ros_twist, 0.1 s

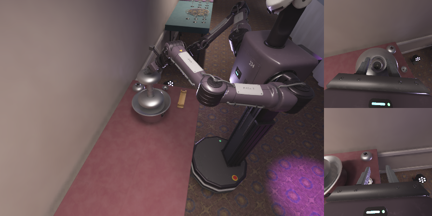R 399 -543 260, 76 -31 -58, -38 -93 0, 46. L 591 -236 404, 54 -47 -70, -66 -75 0, 49. Base. Camera 591 591 984, -6 -66 -75, -99 11 -2

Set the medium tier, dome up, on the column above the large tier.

right_twist: {linear: {x: 0.000, y: 0.000, z: 0.000}, angular: {x: 0.00, y: 0.00, z: 0.00}}
right_gripper: {position: 0.046}
left_twist: {linear: {x: 0.000, y: 0.001, z: -0.026}, angular: {x: 0.00, y: 0.00, z: 0.00}}
left_gripper: {position: 0.039}
cmd_vel: {linear: {x: 0.000, y: 0.000}, angular: {z: 0.00}}
